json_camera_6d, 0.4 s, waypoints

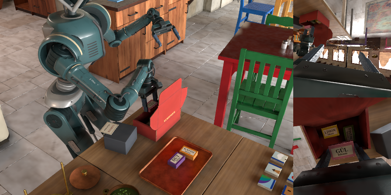R 20 38 1435, 13 88 46, -60 44 -67, 69. L 128 -319 1656, 43 82 -38, 90 -34 28, 110. Base. Camera 942, 0 -83 -56
{"right": {"position": [0.020, 0.038, 1.435], "rotation": [0.791, 0.185, -0.584, -0.598, 0.439, -0.670], "gripper": 0.069}, "left": {"position": [0.128, -0.319, 1.656], "rotation": [-0.098, 0.458, 0.883, 0.898, -0.342, 0.277], "gripper": 0.110}, "base": [0.000, 0.000, 0.000]}

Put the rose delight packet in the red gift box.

{"right": {"position": [0.049, 0.038, 1.468], "rotation": [0.791, 0.187, -0.583, -0.597, 0.444, -0.668], "gripper": 0.067}, "left": {"position": [0.128, -0.319, 1.656], "rotation": [-0.097, 0.459, 0.883, 0.898, -0.342, 0.277], "gripper": 0.110}, "base": [0.000, 0.000, 0.000]}
